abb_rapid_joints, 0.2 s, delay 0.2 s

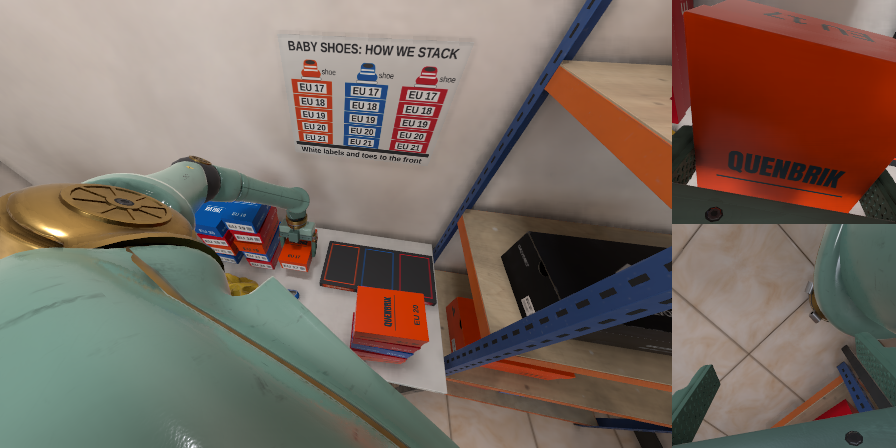R joints -11 19 -45 35 22 -15 35, 26 -310 561, 0 0 -100, 1 100 0, 110. L joints 46 58 -86 68 110 -70 -124, 333 440 821, -22 -14 -97, 50 -87 1, 98. Torso joints 473. Base. Head 41 50. Camera 86 51 1506, 48 42 -77, 65 -76 0
T_ROB_R: MoveAbsJ [-10.5,19.2,-45.5,35.5,21.8,-15.3,35.5], vmax, fine, tool0;
T_ROB_R: g_MoveTo 110.0;
T_ROB_L: MoveAbsJ [45.6,58.0,-85.6,68.4,110.0,-69.7,-124.4], vmax, fine, tool0;
T_ROB_L: g_MoveTo 97.7;
Set_torso [473.3];
Set_base [0.0,0.0,0.0];
Set_head [40.9,50.4];

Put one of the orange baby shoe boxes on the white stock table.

T_ROB_R: MoveAbsJ [-10.4,19.2,-45.6,35.2,21.9,-15.1,35.4], vmax, fine, tool0;
T_ROB_L: MoveAbsJ [41.1,46.5,-85.9,48.3,112.4,-63.4,-137.1], vmax, fine, tool0;
T_ROB_L: g_MoveTo 93.7;
Set_base [0.2,0.0,0.0];
